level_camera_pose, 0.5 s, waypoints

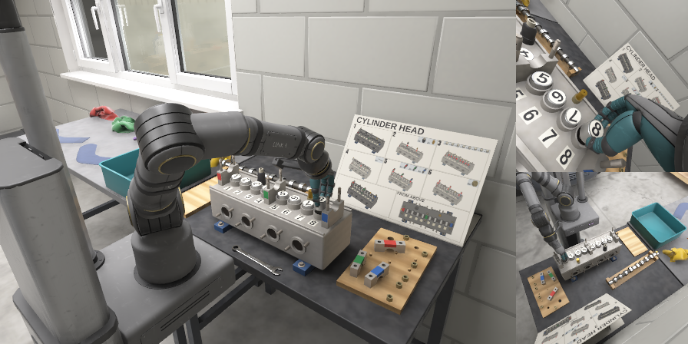R 136 476 797, 0 100 0, 59 0 81, 25, tips 13 19 104, 20 57 105, 5 55 105. Base. Camera 1433, -2 44 90, 100 5 0
R534619449500600500559500581025t500500500i500500500m500500500 B500500500

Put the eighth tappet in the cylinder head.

R534620450501600500559500580010t502518495i499490497m500494497
